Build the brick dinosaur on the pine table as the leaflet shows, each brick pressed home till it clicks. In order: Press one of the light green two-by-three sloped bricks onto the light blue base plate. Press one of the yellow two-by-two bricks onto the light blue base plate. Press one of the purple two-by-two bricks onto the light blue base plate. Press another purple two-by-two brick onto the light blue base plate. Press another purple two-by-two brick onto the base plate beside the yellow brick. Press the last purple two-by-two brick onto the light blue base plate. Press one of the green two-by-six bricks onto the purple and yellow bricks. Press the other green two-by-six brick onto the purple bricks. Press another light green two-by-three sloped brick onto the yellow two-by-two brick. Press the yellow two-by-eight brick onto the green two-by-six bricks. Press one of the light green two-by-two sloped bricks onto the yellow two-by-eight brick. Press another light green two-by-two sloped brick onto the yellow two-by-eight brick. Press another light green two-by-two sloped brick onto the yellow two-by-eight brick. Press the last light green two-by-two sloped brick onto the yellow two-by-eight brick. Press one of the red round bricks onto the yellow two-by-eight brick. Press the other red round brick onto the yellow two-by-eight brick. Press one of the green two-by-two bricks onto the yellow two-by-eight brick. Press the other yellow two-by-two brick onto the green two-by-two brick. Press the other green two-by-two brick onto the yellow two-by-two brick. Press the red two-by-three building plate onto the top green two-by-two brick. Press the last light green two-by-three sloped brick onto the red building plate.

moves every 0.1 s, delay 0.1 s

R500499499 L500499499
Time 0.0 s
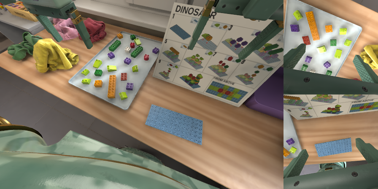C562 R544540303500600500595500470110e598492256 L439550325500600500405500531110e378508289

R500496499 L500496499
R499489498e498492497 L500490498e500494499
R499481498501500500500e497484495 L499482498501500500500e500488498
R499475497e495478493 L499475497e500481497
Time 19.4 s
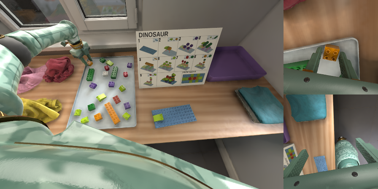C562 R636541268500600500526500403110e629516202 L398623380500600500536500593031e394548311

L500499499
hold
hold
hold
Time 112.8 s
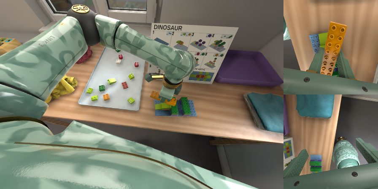C562 R636541268500600500526500403110e629516202 L528605301499600501532500595031e462535322

L547500491500480498500
L540503492500482499500
L527506495501485499500
L515507498501489499500
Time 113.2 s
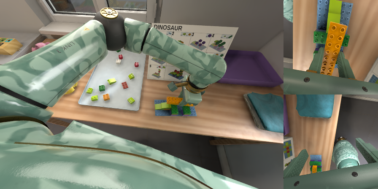C562 R636541268500600500526500403110e629516202 L545606298499600501506499600031e478535315

L506505500500494499500
hold
L499500500500500499500
hold
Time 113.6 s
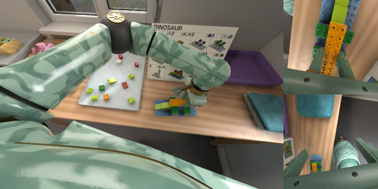C562 R636541268500600500526500403110e629516202 L547608298500600501500499600031e479536314

hold
hold
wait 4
L498502501499500501500
L497505501
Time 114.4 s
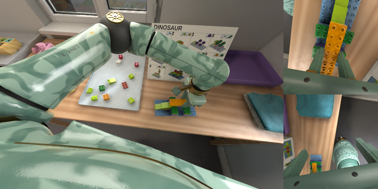C562 R636541268500600500526500403110e629516202 L547608298500600500500500600031e479537314

L498507501
L500508500
L500507500
L500505500
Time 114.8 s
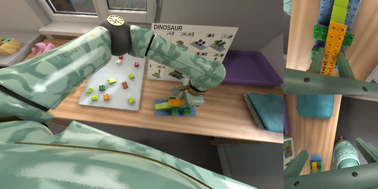C562 R636541268500600500526500403110e629516202 L546612298500600500500500600031e479539314

L499504500
L499504499
L499507499
L499510500
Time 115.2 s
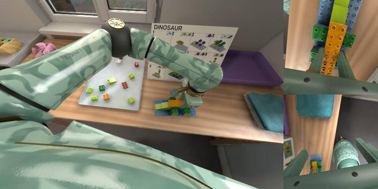C561 R636541268500600500526500403110e629516203 L547613299500600500500500600031e479540314

L500513500
L499515500
L499514500
hold
